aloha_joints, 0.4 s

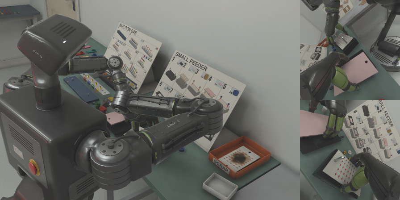R joints 94 15 -99 123 54 -101 97, 393 -14 858, 4 -22 -97, 99 10 1, 83, tips 16 -4 124, 21 93 126, 4 94 125, -12 87 121, -27 91 109. L joints 77 49 -78 89 117 -79 -67, 452 180 844, -5 0 -100, 24 97 -1, 79, tips 15 -1 125, 21 -95 125, 4 -95 125, -12 -95 122, -27 -91 108. Torso joints 318. Base. Camera -315 -624 1563, 66 56 -50, 67 -74 5
[1.342, 0.848, -1.356, 1.545, 2.040, -1.379, -1.167, 0.83, 0.015, -0.001, 0.125, 0.021, -0.095, 0.125, 0.004, -0.095, 0.125, -0.012, -0.095, 0.122, -0.027, -0.091, 0.108, 1.643, 0.254, -1.724, 2.141, 0.945, -1.755, 1.695, 0.86, 0.016, -0.004, 0.124, 0.021, 0.093, 0.126, 0.004, 0.094, 0.125, -0.012, 0.087, 0.121, -0.027, 0.091, 0.109, 0.318, 0.000, 0.000, 0.000]

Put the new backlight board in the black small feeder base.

[1.343, 0.850, -1.355, 1.548, 2.040, -1.379, -1.166, 0.67, 0.015, -0.014, 0.126, 0.021, -0.089, 0.126, 0.004, -0.091, 0.125, -0.012, -0.094, 0.122, -0.027, -0.091, 0.108, 1.641, 0.253, -1.725, 2.142, 0.944, -1.753, 1.695, 1.00, 0.015, -0.014, 0.122, 0.021, 0.105, 0.125, 0.004, 0.104, 0.125, -0.012, 0.105, 0.121, -0.028, 0.103, 0.103, 0.318, 0.000, 0.000, 0.000]
